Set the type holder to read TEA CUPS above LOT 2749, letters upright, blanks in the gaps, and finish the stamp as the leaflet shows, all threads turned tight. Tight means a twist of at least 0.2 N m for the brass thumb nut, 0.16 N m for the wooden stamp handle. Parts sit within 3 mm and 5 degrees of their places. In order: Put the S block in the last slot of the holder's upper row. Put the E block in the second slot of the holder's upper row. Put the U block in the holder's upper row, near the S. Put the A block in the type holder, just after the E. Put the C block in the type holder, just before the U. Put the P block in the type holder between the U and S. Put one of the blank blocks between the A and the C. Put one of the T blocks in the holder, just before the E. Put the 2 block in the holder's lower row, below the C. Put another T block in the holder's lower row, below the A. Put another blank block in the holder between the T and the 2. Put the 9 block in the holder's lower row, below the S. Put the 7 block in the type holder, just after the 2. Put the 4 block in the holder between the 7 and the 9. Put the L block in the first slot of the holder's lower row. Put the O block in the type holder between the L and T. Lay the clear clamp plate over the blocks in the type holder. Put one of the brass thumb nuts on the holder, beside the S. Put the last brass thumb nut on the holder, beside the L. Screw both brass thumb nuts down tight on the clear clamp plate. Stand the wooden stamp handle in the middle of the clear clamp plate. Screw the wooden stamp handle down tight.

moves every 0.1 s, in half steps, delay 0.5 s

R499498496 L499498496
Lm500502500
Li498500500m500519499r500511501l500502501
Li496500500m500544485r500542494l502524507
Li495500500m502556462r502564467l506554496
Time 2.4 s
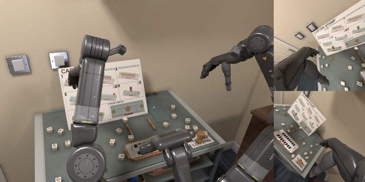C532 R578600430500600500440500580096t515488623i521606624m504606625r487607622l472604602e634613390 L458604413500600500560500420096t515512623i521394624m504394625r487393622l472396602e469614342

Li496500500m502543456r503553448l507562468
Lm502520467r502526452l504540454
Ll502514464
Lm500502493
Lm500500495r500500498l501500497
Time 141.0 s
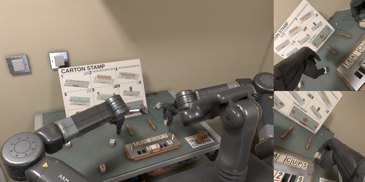C532 R536661436499600505474495596010t515529624i516562626m506545563r490541557l478541552e621601423 L476658425497600504506504400016t515475625i515431626m507457574r490460566l479461559e428612338

R501522494 L373506527502518501500e501520512
L376506526500518500500e508516533
L387510522500516500500e514514540
R503498499 L412514517502512501500
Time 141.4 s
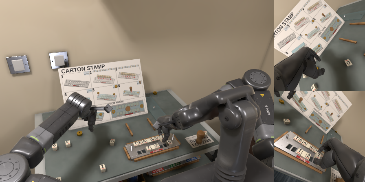C532 R530667419499600505464495593010t515529624i516562626m506545563r490542556l478542551e611600424 L447660431500600504493504400016t515475625i515431626m507457574r490460566l479461559e424619330

L441520511502508501500
Rt502512497r500501500 L473522505
L496516500
L503506499
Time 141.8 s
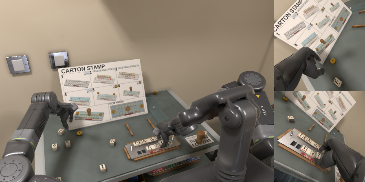C532 R530670418499600504464496593010t515529624i516562626m506545563r490542556l478542551e610602424 L423661437501600504482504402016t515475625i515431626m507457574r490460566l479461559e424622333

hold
hold
hold
hold
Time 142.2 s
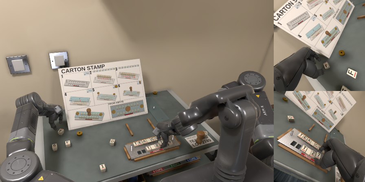C532 R530670418499600504463496593010t515529624i516562626m506545563r490543556l478542551e610602424 L413667439502600504477505403016t515475625i515431626m507457574r490460566l479461559e426626340

L504496497
R506498501 L507494499
R506500501
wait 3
L504500497
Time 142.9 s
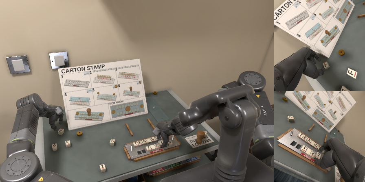C532 R530670418499600504463496593010t516529624i516562626m506545563r490543556l478542551e610602424 L413667439501600505477505403016t515475625i515431626m507457574r490460566l479461559e426626340

R502498501501500498500 L505504498
R502498501499500497500 L505506498
R502500501497502496500 L505508498
L505508498
L507508499
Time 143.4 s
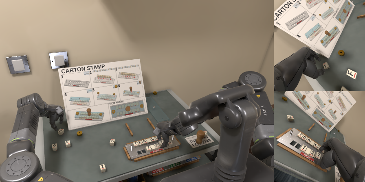C532 R531671418499600504463496593010t516529624i516562626m506545563r490543556l478542551e611602424 L413667439501600505477505403016t515475625i515431626m507457574r490460566l479461559e426626340

R503500499 L505508498
L504508497
L503508499
R500500500 L504508500
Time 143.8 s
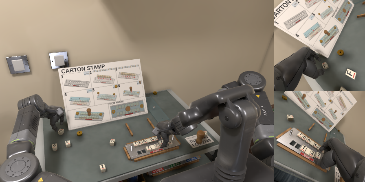C532 R531671419501600503464497593010t516529624i516562626m506545563r490543556l478542551e610602424 L414668439501600505477505403016t515475625i515431626m507457574r490460566l479461559e426627339

L504508500
R503500499 L505508498
R504500497 L504508497
R503502499 L503508499
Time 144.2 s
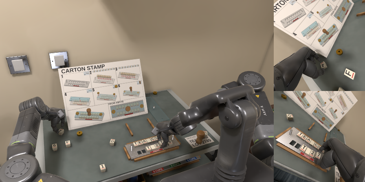C532 R531671419501600503464498593010t516529624i516562626m506545563r490543556l478542551e610602424 L414671439501600505477505403016t515475625i515431626m507457574r490460566l479461559e426628339

R503504499 L503504499
R503506499
R503506499
R503506499
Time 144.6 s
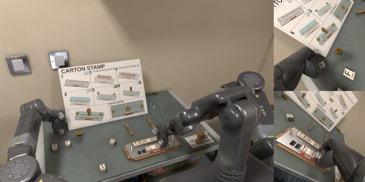C532 R531671419501600503464498593010t516529624i516562626m506545563r490543556l478542551e610602425 L415674439501600505477505403016t515475625i515431626m507457574r490460566l479461559e426629339

hold
hold
R503498499
hold
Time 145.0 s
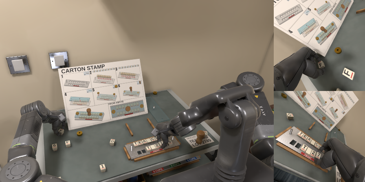C532 R531673419501600503464498593010t516529624i516562626m506545563r490543556l478542551e609603425 L415675439501600505477505403016t515475625i515431626m507457574r490460566l479461559e426630339

hold
hold
hold
hold
L503486499
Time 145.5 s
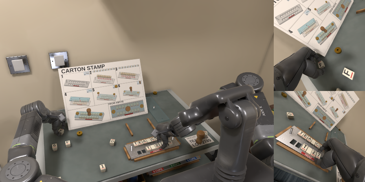C532 R531673419501600503464498593009t516529624i516562626m506545563r490543556l478542551e609604425 L415675439501600505477505403016t515475625i515431626m507457574r490460566l479461559e426630339

L503480499499502502500
L503490499
L503508499
L503512499
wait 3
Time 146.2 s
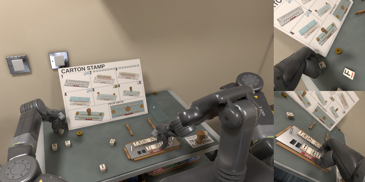C532 R531673419501600503464498593010t516529624i516562626m506545563r490543556l478542551e609603425 L415673439501600504476504403016t515475625i515431626m507457574r490460566l479461559e426629339

Rt501506498i500494498 Lt500495500i501507500
Rt499500500i500499500
Rt500499500i500501500 Lt500495500i501507500
Rt500499500i500502500 Lt500498500i500503499
Rt500498500i500502500 Lt500496499i500507498r500500499
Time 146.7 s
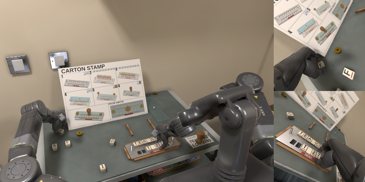C532 R531673419501600503464498593010t516529624i516562626m506545563r490543556l478542551e609603425 L415675439501600504476504403016t515475625i515431626m507457574r490460566l479461559e426630339

Rt500497500i500503500 Lt500491498i501510497m500500497r500500497l500500498
Rt500496500i500503500 Lt501487496i502513496
Rt500498500i500504500m500499504r500498503l500498503 Lm500500497r500500497l501500497
Rt499500500i500502500m500499506r500497504l500499503 Lt501487496m500500497r500500497
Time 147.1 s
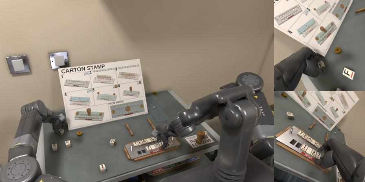C532 R531673419501600503464498593012t516527625i516564626m506545563r490543556l478542551e609603425 L415675439501600504476504403010t515472625i516436626m507457574r490460566l479461559e426630339

Rt500501500r500498506l501498506 Lt501488497i502513496m500500497r500500497l501500498
L503490499m500500497r500500497l500500498
Ri499501500m500500502r500501503l501499503 L503480499
R503492499i499501499m500500502r500500502 L505460498500502500500m500500497r500500497l500500498
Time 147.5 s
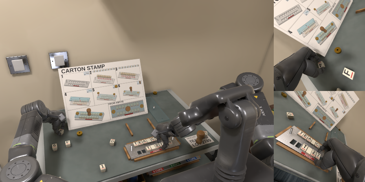C532 R531673419501600503464498593017t515524624i516567626m506545563r490543557l478542551e609604425 L415675439501600504476504403008t515471624i516438626m507457572r490460563l479460557e426630339

R503480499m500500502 L515436496500506500500
R504458500m500500502l500500501 L542434492500524500500m500500497r500499497l500499498
R508432502500498500500m500500502r500500501 L582454487500548500500
R532426511500484500500m500500502r500500502l500500502 L611476483500564500500m500500497l500499498e506496514
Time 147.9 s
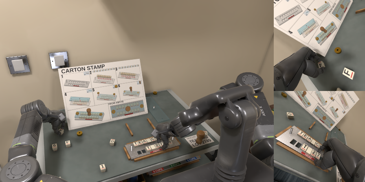C532 R531673419501600503464498593016t515525624i516568626m507544569r490541563l479540557e609603425 L415673439501600504476504403009t515471624i516438626m507456568r491460560l479460555e426629339

R574440527500462500500m500500502 L621490481500570500500m500499498r499499499e509500522
R608462539499446502500m500500502 L622496482500572500500e514504527
R620482546499440502500 L622498484500570500500
R615496543501442503500 L611498483500566500500m500499499r500498499l500499500
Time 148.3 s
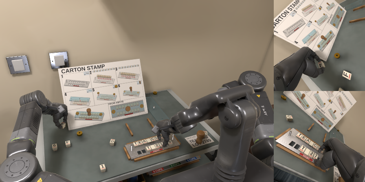C532 R531665419501600503464497593016t515525624i515569625m507544571r490540564l479539558e612600423 L424662437502600504459504409009t515471624i516438626m507456565r491459557l479460552e426626340

R609500542501442503500m500500501 L605500482498564499500
R604498542500444500500 L600500482498562499500
R604500542500444500500 L602500483498562499500e535500551
R603504539499446502500 L604500484500562500500e541496553
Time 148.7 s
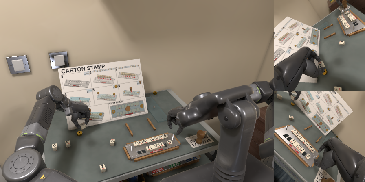C532 R550656426499600503435498576016t515525624i515569625m507543573r490540566l479539559e646607415 L448661434503600503420504440009t515471624i516438626m507456563r490459556l479459551e429626345

R586520533501454503500 L609498482500566500500e549498560
R558540522502466501500 L614500480498568499500e558502564
R530546510501482498500 L616500481498570499500e569500567
R510534503 L619498480500572500500e580498568
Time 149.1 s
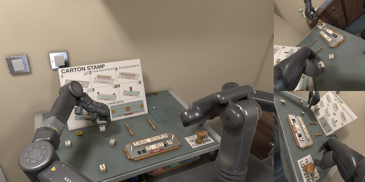C532 R573657436497600502410497543016t515525624i515569625m507543574r490540566l479539559e669621398 L471661430504600501402504483009t515471624i516438626m507455562r490457556l478458551e435627354

R500520496501498498500 L620498478500572500500e590496566
L617500479500570500500e600496564
L617500479498570499500e611496559
L614502480498568499500e618484549
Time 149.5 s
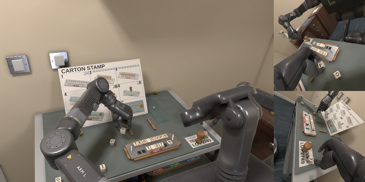C532 R587664441495600501402495520016t515525624i515569625m507543574r490540566l479539559e674626392 L495661427504600499406504533009t515471624i516438626m507455562r490457556l478458551e447627368

L596516482500558500500e603476535
L564532487502540501500e573484520
L533540492500522500500e543506512
L511532496501508498500e517512506
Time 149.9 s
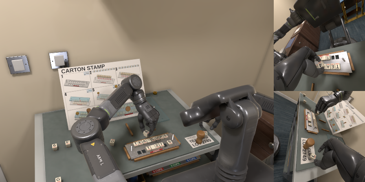C532 R587667441496600501402496519016t515525624i515569625m507543574r490540566l479539559e674627392 L520662423503600497435504576009t515471624i516438626m507455562r490457556l478458551e467626381

L499520497
hold
hold
hold
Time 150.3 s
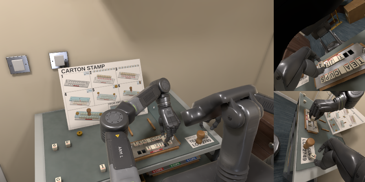C532 R587667441496600501402496519016t515525624i515569625m507543574r490540566l479539559e674626392 L536668421501600496463504593009t515471624i516438626m507455562r490457556l478458551e483623386

Lt502487497i501512497
L499498497
R496498498 L497498496
L495498496
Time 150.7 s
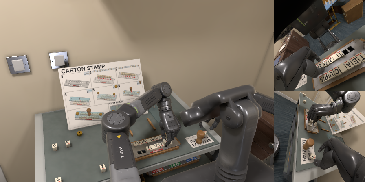C532 R587667441496600501402496519016t515525624i515569625m507543574r490540566l479539559e674626392 L536670420502600496463504593009t515471624i516438626m507455562r490457556l478458551e483625386

R497498496
hold
hold
Ri500499501
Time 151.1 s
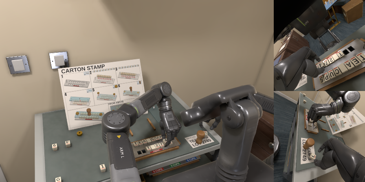C532 R587667441496600501402496519016t515525624i515569625m507543574r490540566l479539559e674626392 L536670420502600496463504593009t516471624i515438626m507455562r490457556l478458551e483625386

R497500496t500504499i501498500 L499500497500502500500
R498506495t500501500i500499500
R499508493 L501500498498504499500
R499508493
R498508495t500499500
R497510496
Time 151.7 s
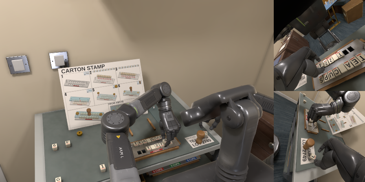C532 R586667441496600501402496519016t515525624i515569625m507543574r490540566l479539559e674626392 L536670420502600496463504593009t516471624i515438626m507455562r490457556l478458551e483625386

R497510496 L496500498
R498508495
R498508495
R500510496
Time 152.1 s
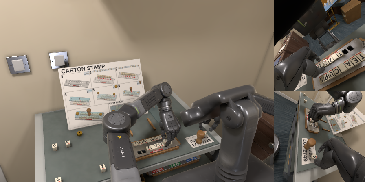C532 R586669440496600501402496519015t515526624i515568625m507543574r490540566l479539559e674627392 L536671420502600495465505594009t516471624i515438626m507455562r490457556l478458551e484625387

R499510497 L499500497t500488497i502513496
R499508497 L499502497
R497508496 L499502497
L499504497
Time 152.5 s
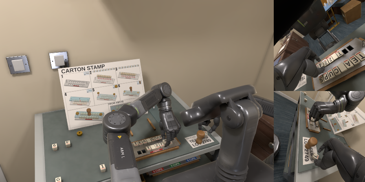C532 R586672440496600501402496519015t515526624i515568625m507543574r490540566l479539559e674627392 L536671421502600495465505594009t516471624i515438626m507455562r490457556l478458551e484625387

L499506497
R498498499 L499508497
L499506497
hold
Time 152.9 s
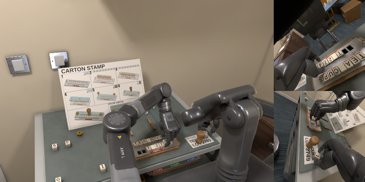C532 R586674440496600501402496519015t515526624i515568625m507543574r490540566l479539559e674628391 L536672421502600495465505594009t515470624i515438626m507455562r490457556l478458551e484626387

L499498497
hold
hold
hold
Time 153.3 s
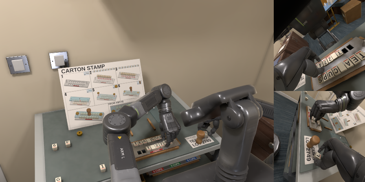C532 R586675440496600501402496519015t515526624i515568625m507543574r490540566l479539559e674628392 L536673420502600495465505594009t515470624i515438626m507455562r490457556l478458551e484626387

hold
hold
R499488497
R501480498
R501492498
R499510497
R499512497500498500500
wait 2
